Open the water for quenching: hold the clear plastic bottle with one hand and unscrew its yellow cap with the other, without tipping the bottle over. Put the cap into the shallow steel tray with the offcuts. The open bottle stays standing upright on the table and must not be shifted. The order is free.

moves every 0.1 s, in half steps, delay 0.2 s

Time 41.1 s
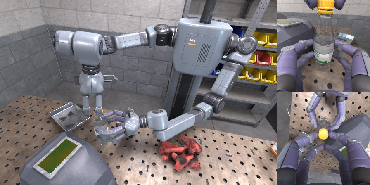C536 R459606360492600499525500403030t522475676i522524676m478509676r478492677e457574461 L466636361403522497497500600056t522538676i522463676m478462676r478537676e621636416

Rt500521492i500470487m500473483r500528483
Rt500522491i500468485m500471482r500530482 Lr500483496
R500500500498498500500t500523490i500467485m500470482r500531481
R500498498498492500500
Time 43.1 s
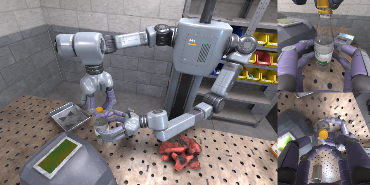C536 R469606357505600495573500569025t522477675i522521675m478507675r478494675e457573461 L466636361403522497497499600051t522536675i522465675m478465675r478535675e621636416

R507498519500400500500
R503498520500402500500e495480509
R499498518500402500500e497480505
R497498519500402500500e497486507
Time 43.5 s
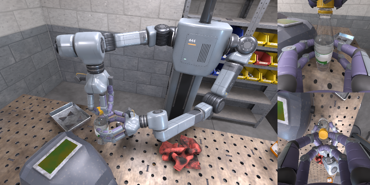C536 R471606361508600500505500600025t522478675i522521675m478507675r478494675e456570462 L466636361403522497497499600051t522536675i522465675m478465675r478535675e621636416

R495498517500400500500e498490502
R490498516502400500500
R488498512502402500500e499488504
R485498508500402500500e498484502
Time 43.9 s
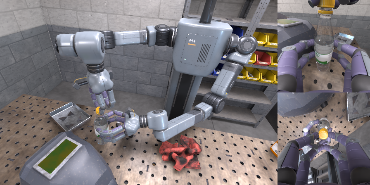C536 R469606365506600505436500576025t522478675i522521675m478507675r478494675e455567464 L466636361402522497497500600051t522536675i522465675m478465675r478535675e622636416

R483498507500400500500e498484502
R483498505500400500500
R482498501500402500500
R484498499500402500500
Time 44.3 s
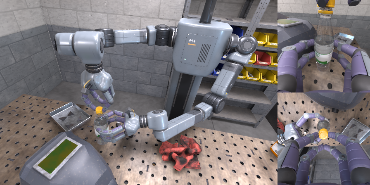C536 R465606367501600508401500512025t522478675i522521675m478507675r478494675e455564464 L466636361402522497497500600051t522536675i522466675m478465675r478535675e622636416

R485498494500402500500e498486502
R486496490500404500500e498480502
R488496490500410500500e500488500
R490496489500422500500e500496500
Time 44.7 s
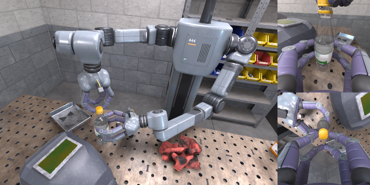C536 R461606366496600507418500442024t522478675i522521675m478507675r478494675e455562465 L466636361403522497497500600051t522536675i522466675m478465675r478535675e622636416

R495494493500444500500e500496502 Le500502500
R497492494498466500500
hold
hold
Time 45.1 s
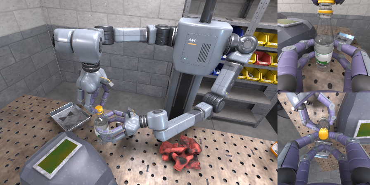C536 R460605364493600504457500410024t522478675i522521675m478507675r478494675e455560465 L466636361403522497497500600051t522536675i522466675m478465675r478535675e621636416

hold
R502488500 Lt500494499i500509498m500509498r500490498
R500476502500502500500 Lt500499500i500502500m500502500r500498500
R490466512496520501500 Lt500501500i500499500m500499500r500501500
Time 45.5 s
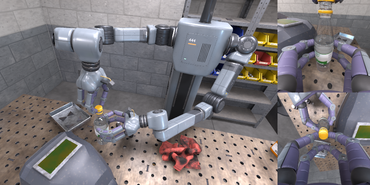C536 R459604364493600503460500409024t522478675i522521675m478507675r478494675e455560465 L466636361403522497497500600051t522536675i522465675m478465675r478535675e621636416

R480464526492544501500 Lt500502500i500498500m500498500r500502500
R468476540486572502500 Lt500503500i500497500m500497500r500503500
R459496549482596501500 Lt500506500i500493500m500494500r500507500
R458506551479606497500 L509498503t500515500i500483500m500484500r500516500
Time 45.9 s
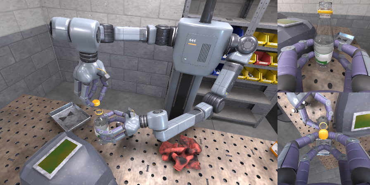C536 R457597367492600500440496420024t522478675i522521675m478507675r478494675e454559468 L466636361403522497497500600056t522538675i522462676m478462675r478537675e621636416

R461508547479606495500 L521494503t500519500i500477500m500479500r500520500
R466512540479606493500 L536490500i500484500m500484500
R469518535478608491500 L551484500t500508500r500509500
R468524529478608489500 L565478500
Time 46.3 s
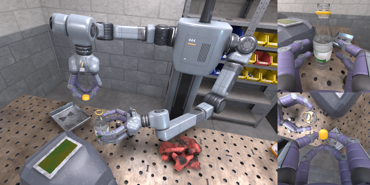C536 R447599377491599491401490488024t522478675i522521675m478507675r478494675e452560483 L469635361403523497497500600091t522555675i522444676m478445676r478554676e623637416

R468528525475606486500 L573474502
R469534519475604484500 L575470502e559518505
R470538513477602481500 L571470503e554514508
R469542509476600479500 L559472501e545508503
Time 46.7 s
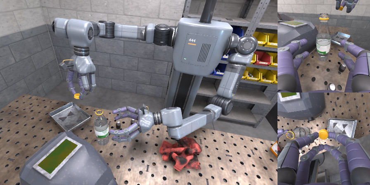C536 R440604383489598482423503564024t522478675i522521675m478507675r478494675e453560497 L483630362403523496496500600099t522559675i522441676m478441676r478559676e635640416

R470544505476600478500 L547476501e536504500
R468548505475600474500 L534482499e524502500
R462548504473602472500 L522488500
R458548505473602470500 L512494500
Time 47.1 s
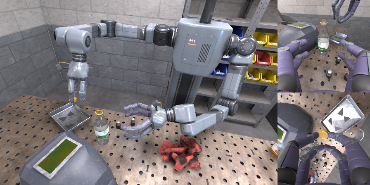C536 R434614384488596474490525596024t522478675i522521675m478507675r478494675e454560506 L496625362403523497497500600099t522559675i522441676m478441676r478559676e645642417

R456546505473600468500
R454546505472600464500
R455550507472600462500
R457554511473598460500e505506517 Le498500500
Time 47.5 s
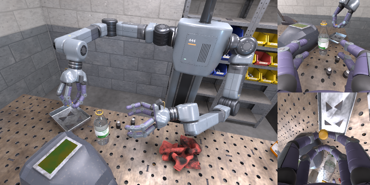C536 R424624385486592464564536568024t522478675i522521675m478507675r478494675e455560511 L498623362403523497497500600099t522559675i522441676m478441676r478559676e648642417

R461554512471596458500
R465556510471590458500
R472560513478578461500
R483554509486550476500i501467485
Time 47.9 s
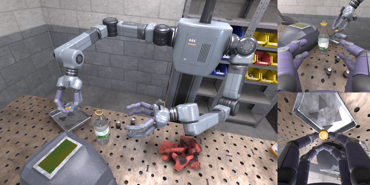C536 R415636386485588456599516499024t522478675i522521675m478507675r478494675e457560515 L498623362403523497497500600099t522559675i522441676m478441676r478559676e648642417

R494548503i501467485
R500536500498502500500i501467485
R502530502i501467485
R502520502i501467485
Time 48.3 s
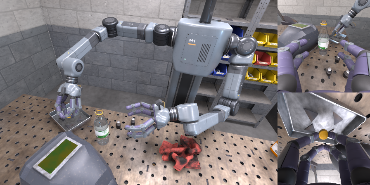C536 R412647388484587453595500469024t522478675i522521675m478507675r478494675e457561515 L498623362403523497497500600099t522559675i522441676m478441676r478559676e648642417

R500514500i501467485
Ri501467485
Ri501467485
Ri501467485
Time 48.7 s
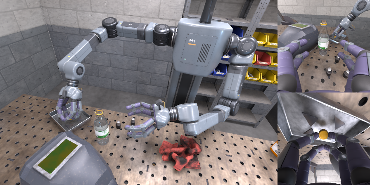C536 R412651388484587453595500469024t522478675i522521675m478507675r478494675e456561514 L498623362403522497497500600099t522559675i522441676m478441676r478559676e648642417

Ri501467485
Ri501467485
Ri501467485
Rt500513495i501479492m500481490r500519490 L500500500
R502500500t500502499i500496499m500497499r500504499
Rt500499500i500501500m500501500r500499500
Rt500498500i500503500m500502500r500498500
Rt500497500i500503500m500503500r500497500
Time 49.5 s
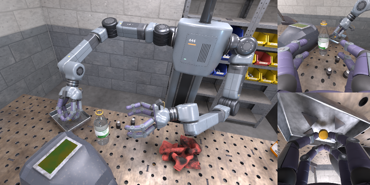C536 R412651388484587453595500469026t522477675i522521676m478507675r478493675e456561514 L498624362403522497497500600099t522559675i522441676m478441676r478559676e648642417

Rt500494500i500505500m500508500r500492500
Rt500488500i500510500m500521500r500478500
Rt500492500i500507500
Rt500498500i500504500m500515500
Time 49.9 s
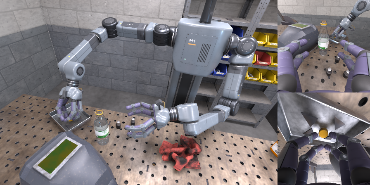C536 R412651388484587453595500469033t522473675i522525676m478511675r478490676e456561514 L498624362403522497497500600099t522559675i522441676m478441676r478559676e648642417

Rt500504500r500493500
hold
hold
hold
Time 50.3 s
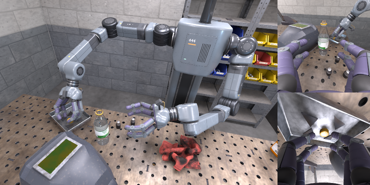C536 R412651388484587453595500469046t522467675i522532676m478530676r478470676e456561514 L498623362403522497497500600099t522559675i522441676m478441676r478559676e648642417

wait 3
R500494500
R500482500
R500464502
R503442506
